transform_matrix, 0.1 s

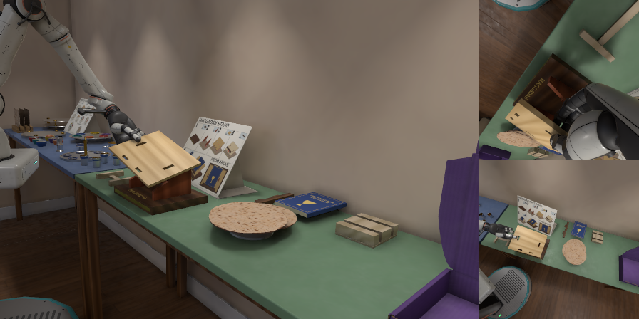R 541 48 203, 47 -88 -1, 22 12 -97, 6, tips 22 64 174, 33 90 177, 9 90 176, -15 60 80, -31 60 72. Base. Camera 474 -1332 419, 32 93 -20, 95 -32 4
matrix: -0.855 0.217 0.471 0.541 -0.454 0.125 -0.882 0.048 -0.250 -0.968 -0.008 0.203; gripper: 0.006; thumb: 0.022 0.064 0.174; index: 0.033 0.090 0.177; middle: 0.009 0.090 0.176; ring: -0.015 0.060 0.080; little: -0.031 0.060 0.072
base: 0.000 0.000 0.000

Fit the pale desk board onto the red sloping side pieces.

matrix: -0.854 0.224 0.469 0.542 -0.455 0.115 -0.883 0.048 -0.251 -0.968 0.004 0.203; gripper: 0.000; thumb: 0.026 0.095 0.157; index: 0.032 0.077 0.173; middle: 0.008 0.080 0.173; ring: -0.015 0.061 0.079
